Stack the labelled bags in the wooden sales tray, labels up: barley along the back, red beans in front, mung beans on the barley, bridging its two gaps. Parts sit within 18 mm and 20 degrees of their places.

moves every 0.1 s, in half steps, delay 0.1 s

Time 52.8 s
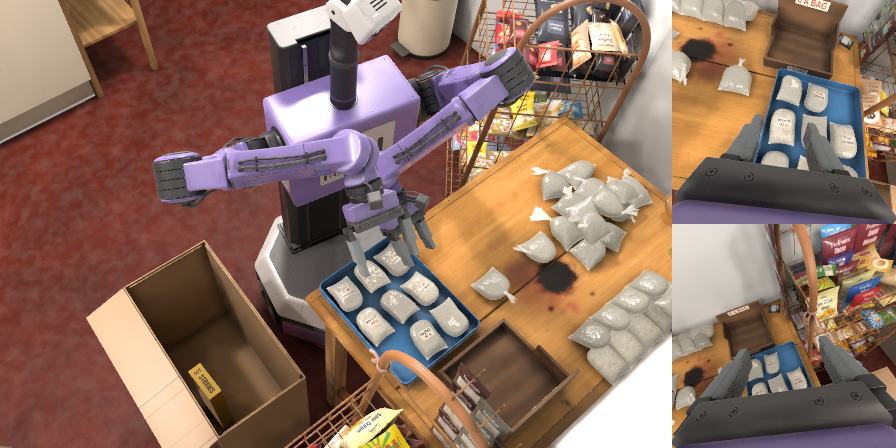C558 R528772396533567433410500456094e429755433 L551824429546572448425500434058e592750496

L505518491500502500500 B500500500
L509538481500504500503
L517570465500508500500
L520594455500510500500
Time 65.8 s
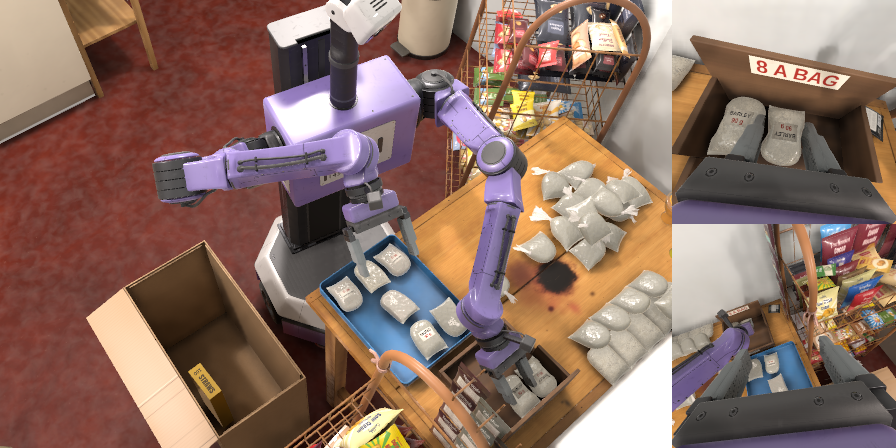C558 R528772396533567433410500456094e429755433 L603846358547566441422500438052e595790470

L463420537
L434438564502502502500
L414466582504502501511
L402492592
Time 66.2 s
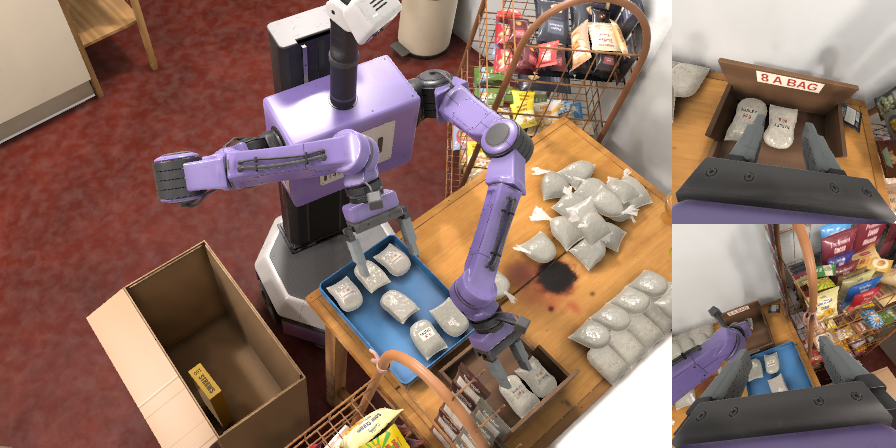C558 R528772396533567433410500456094e429755433 L596835365546566441421500438057e596780474

L396504595504502501500
L394508597505502503500
L392508598505502503500
L395506599505502503500
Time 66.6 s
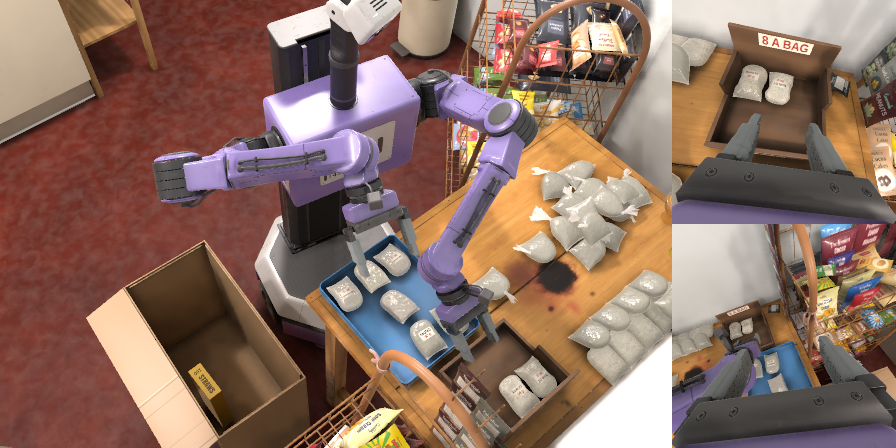C558 R528772396533567433410500456094e429755433 L579835380545567441421500439063e596770479

L394508597506502503500
L392508598506504503500
L392508598
L392506598505502503500
